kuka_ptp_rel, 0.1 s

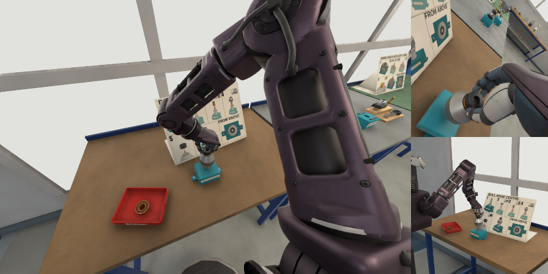R joints 135 11 -146 109 116 -79 158, 439 -154 162, 0 0 -100, -7 -100 0, 25, tips 13 20 105, 20 58 105, 5 58 105, -8 36 47, -19 36 43. Torso joints 618. Base. Camera 129 -31 525, 69 -26 -67, -36 -93 0

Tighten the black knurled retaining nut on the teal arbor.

PTP_REL {A1 1.60, A2 1.93, A3 -0.15, A4 4.98, A5 -7.77, A6 3.51, A7 -4.76}
GRIP(30.2)
SET_thumb({thumb_x 0.0, thumb_y -1.5, thumb_z 0.2})
SET_index({index_x 0.1, index_y 2.0, index_z 0.1})
SET_middle({middle_x -0.1, middle_y 1.5, middle_z 0.2})
